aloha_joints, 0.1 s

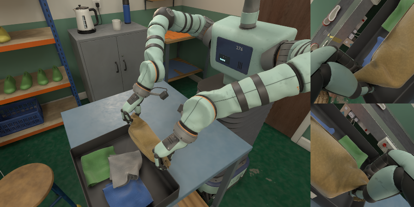R joints 121 21 -117 66 104 -55 91, 650 26 131, 0 0 -100, 100 1 0, 0, tips 13 29 105, 18 42 105, 3 40 106. L joints 116 60 -121 88 92 -39 68, 648 232 131, 0 0 -100, -100 7 0, 0, tips 13 -29 105, 18 -42 105, 2 -40 107. Torso joints 200. Base. Camera 822 475 576, -41 -68 -60, -85 52 -1
[2.031, 1.051, -2.103, 1.531, 1.608, -0.684, 1.185, 0.00, 0.013, -0.029, 0.105, 0.018, -0.042, 0.105, 0.002, -0.040, 0.107, 2.104, 0.370, -2.038, 1.148, 1.809, -0.955, 1.597, 0.00, 0.013, 0.029, 0.105, 0.018, 0.042, 0.105, 0.003, 0.040, 0.106, 0.200, 0.000, 0.000, 0.000]

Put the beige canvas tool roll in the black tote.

[2.003, 1.013, -2.078, 1.446, 1.667, -0.685, 1.114, 0.00, 0.017, -0.065, 0.086, 0.014, -0.019, 0.092, 0.005, -0.027, 0.098, 2.065, 0.350, -2.012, 1.050, 1.831, -0.963, 1.516, 0.00, 0.017, 0.065, 0.085, 0.015, 0.019, 0.092, 0.004, 0.028, 0.098, 0.200, 0.000, 0.000, 0.000]
